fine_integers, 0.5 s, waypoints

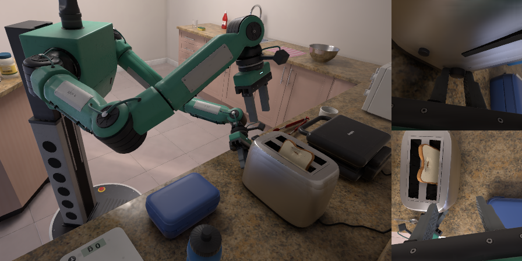R 734 -353 334, 33 -13 -94, -55 -83 -8, 60. L 750 -229 40, 18 -85 -49, -57 -50 66, 23. Camera 601 -971 648, -5 84 -53, 99 9 5
73384,-35284,33396,29318,-9063,5528,5970,74990,-22855,3987,20629,-5383,5539,2319

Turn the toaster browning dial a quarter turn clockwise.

73402,-35306,33386,29330,-9088,5500,5970,74930,-23013,3908,22214,-8054,8259,25
